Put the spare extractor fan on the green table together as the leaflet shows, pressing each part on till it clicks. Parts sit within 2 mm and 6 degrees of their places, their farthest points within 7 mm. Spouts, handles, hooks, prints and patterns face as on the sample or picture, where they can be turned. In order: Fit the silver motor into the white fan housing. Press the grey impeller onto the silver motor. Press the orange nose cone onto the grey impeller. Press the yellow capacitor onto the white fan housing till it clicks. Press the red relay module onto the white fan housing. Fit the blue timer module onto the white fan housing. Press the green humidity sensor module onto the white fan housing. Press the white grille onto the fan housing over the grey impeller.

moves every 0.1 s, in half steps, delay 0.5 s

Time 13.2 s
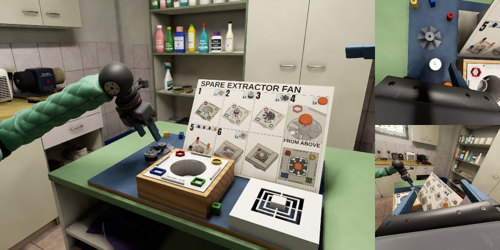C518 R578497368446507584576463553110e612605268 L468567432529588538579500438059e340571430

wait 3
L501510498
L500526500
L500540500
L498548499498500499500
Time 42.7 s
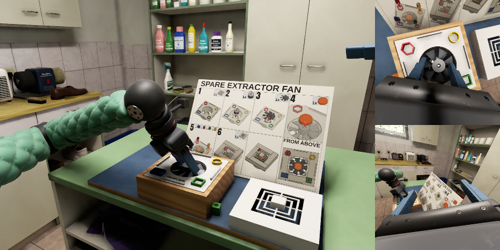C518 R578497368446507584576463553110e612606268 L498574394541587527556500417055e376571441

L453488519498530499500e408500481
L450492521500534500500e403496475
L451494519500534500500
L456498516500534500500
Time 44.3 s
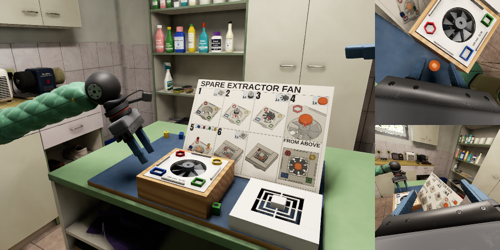C518 R577497368446507584576463553110e612606268 L470573406548587494488500401055e326566423

hold
hold
hold
hold
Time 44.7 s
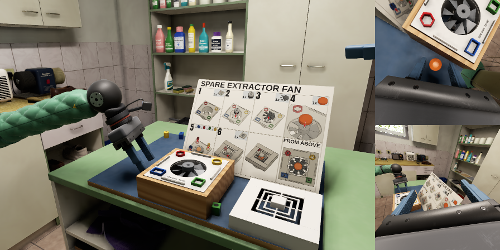C518 R578497368446507584576463553110e612606268 L469578406547588491482500402055e324568422

L501496496
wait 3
L502510499
L502524499
L502528499
L501528498
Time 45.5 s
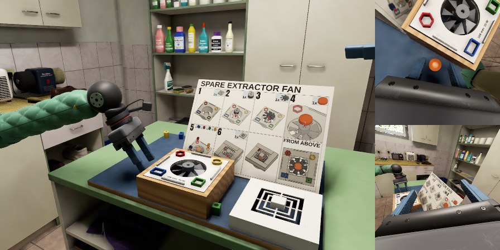C518 R577497368446507584576463553110e612606268 L469578406547588491482500402055e324568422

L501524498502500501500
L501516498
L501506498
L499500498
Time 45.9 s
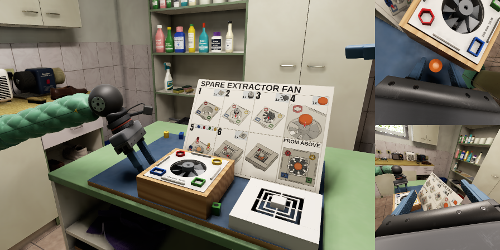C518 R578497368446507584576463553110e612606268 L470582406547588491481500402055e324569421

hold
hold
L501496496500500500460
L501496496500500500460
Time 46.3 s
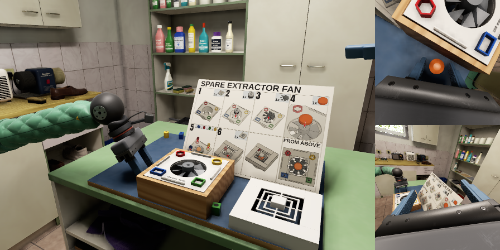C518 R577497368446507584576463553110e612606268 L470587406547588491481500402055e323570421

L501498498500500500460
L499498498500500500463
hold
hold
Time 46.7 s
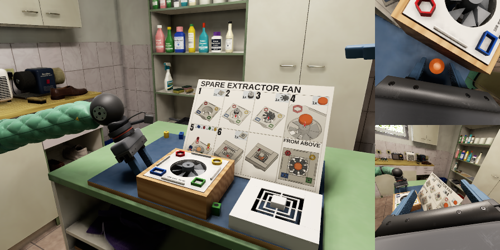C518 R577497368446507584576463553110e612606268 L470587406547588491481500402055e323570420

L501498498
hold
hold
L501482498500498500500
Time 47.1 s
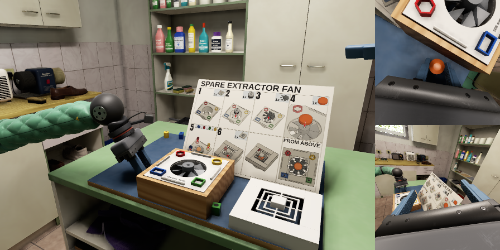C518 R577497368446507584576463553110e612606268 L470587406547588491481500402036e323570420

L501462498500496500500
L501440498500492500500
L503424497500486500500e525482520
L517424491500480500500
L536432484502478501500
L562450473500474500500
L582468464500470500500
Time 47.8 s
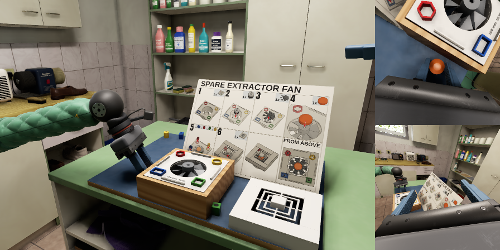C518 R577497368446507584576463553110e612606268 L470584406547588492483500401036e324570421

L587484461500472500500
L580494461501476498500
L566504468501482498500
L550510473501488498500
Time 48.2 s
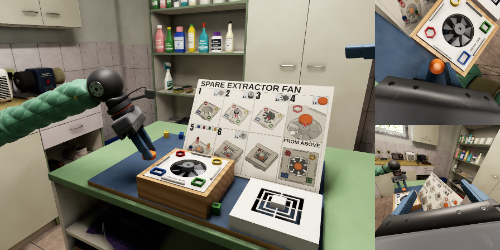C518 R577497368446507584576463553110e612606268 L474568405548588498496500400036e333566427

L525514485500494500500
L508514494
L498508499
hold
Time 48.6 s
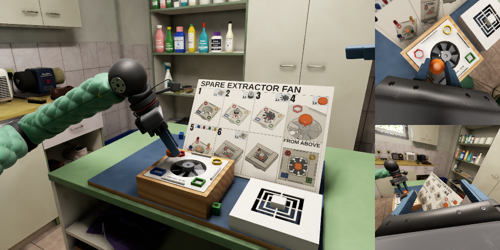C518 R578497369446507584576463553110e612606269 L492565397547588508517500402036e361568438

L498498499
hold
hold
hold
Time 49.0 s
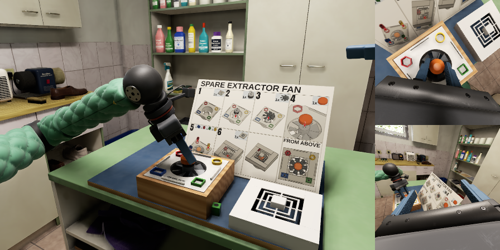C518 R578497368446507584576463553110e612605269 L499568394547588511523500403036e371570440

hold
L496498499
hold
L496498499
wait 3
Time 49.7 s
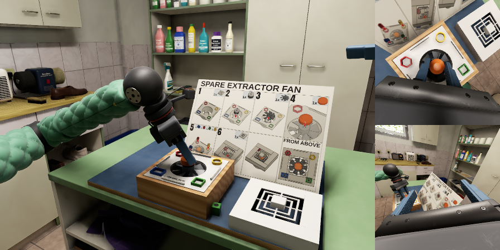C518 R578497368446507584576463553110e613606268 L499568394547588511523500403036e371570440

L501498498
L501500496
L501502496
L501502498
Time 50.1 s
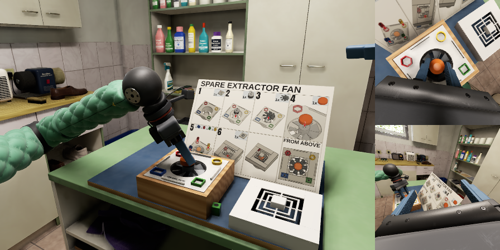C518 R578497368446507584576463553110e612606268 L499569394547588511523500403036e371570440

L498504499
L498508499e494502498
L499508498e496504499
L499506498502498501500
hold
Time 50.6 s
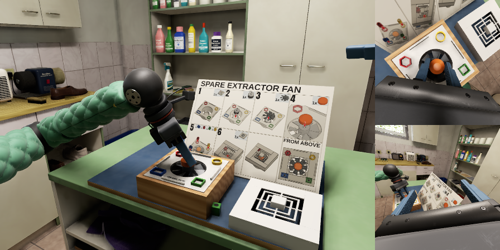C518 R578497368446507584576463553110e613606268 L499569394547588511523500403036e371570440

L498502499500500500500
hold
hold
L501508498499500502500
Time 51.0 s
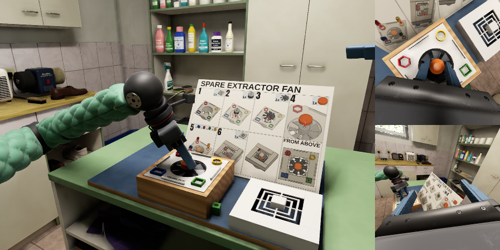C518 R578497368446507584576463553110e612606268 L499571394547588511523500403036e370570440

L501514498499500504500
L501522498
L500528500498500506500
L500534500
L502540501498500508500
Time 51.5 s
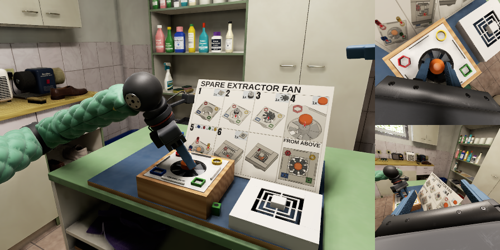C518 R578497368446507584576463553110e612606268 L499571394547587512524500403036e370570440

hold
L502534501
hold
hold
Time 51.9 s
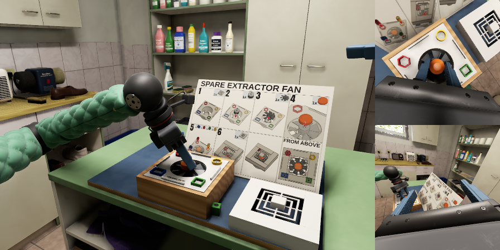C518 R578497368446507584576463553110e612606268 L499571394547588512524500403036e370571440

hold
L500520500499500502500
L500512500500500500500
L500506500501500498500
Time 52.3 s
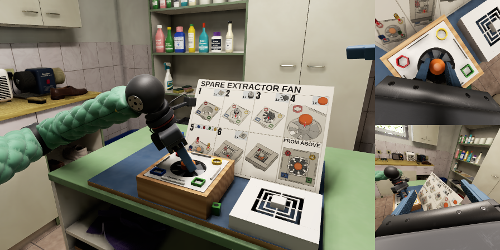C518 R578497368446507584576463553110e612606269 L499573394545588511524500403037e371571440

L498498499501500496500
L498494499
L499490498
hold
hold
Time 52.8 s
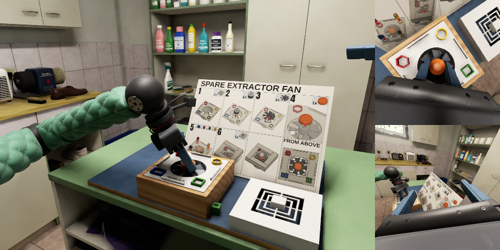C518 R578497368446507584577463553110e612606269 L499573394546588511524500403036e370572440

hold
hold
hold
L498498499
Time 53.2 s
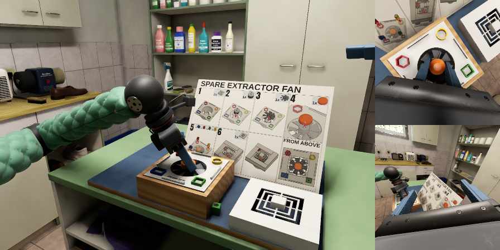C518 R578497368446507584577463553110e613606269 L499573394547588511524500403036e370572440

L498502499
L499502498
hold
hold
L499500498500500500513
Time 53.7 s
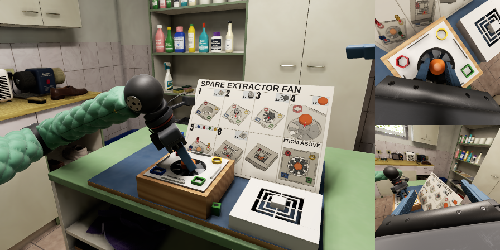C518 R578497368446507584576463553110e613605269 L499573394547588512524500403036e370571440

hold
hold
hold
hold
hold
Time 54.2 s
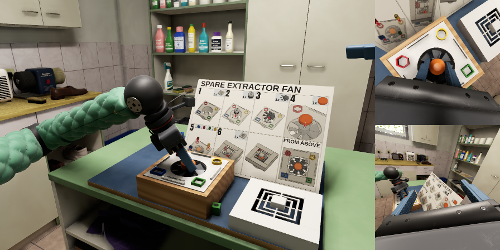C518 R578497368446507584576463553110e613605268 L499573394547588512524500403036e370572439

L498480499
L498464499
L496454507
L492454519500498500500
L486462546500494500500
L480472575501490498500
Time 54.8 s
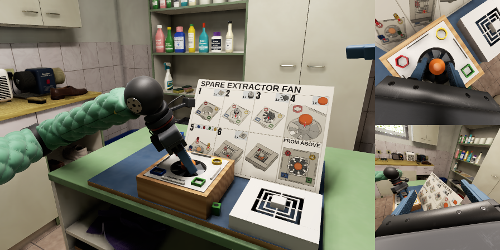C518 R578497368446507584576463553110e613605268 L499573394547588512524500403049e370572439

L475482593501488498500
L473490598501486498500
L474494601501484498500e452496486
L475496599502484499500
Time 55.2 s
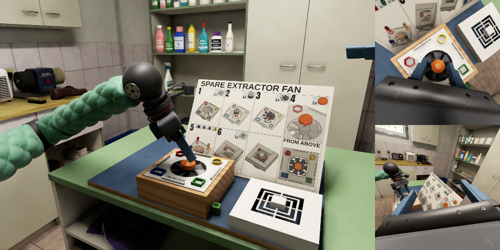C518 R578497368446507584576463553110e613606269 L499565396547588512524500403049e371568440

L472498600502482499500
L472502600500482500500
L475506599500482500500
L475508599502482499500
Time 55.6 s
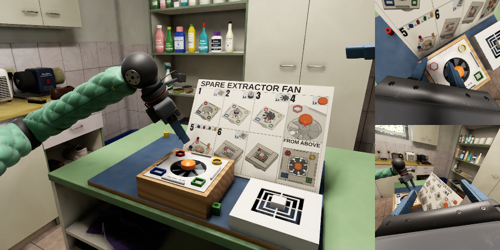C518 R578497368446507584576463553110e613606268 L494561415546587516533500405049e359566438

L473510598502482499500
L473510596502482499500
L475516599502482499500
L476522595502484499500
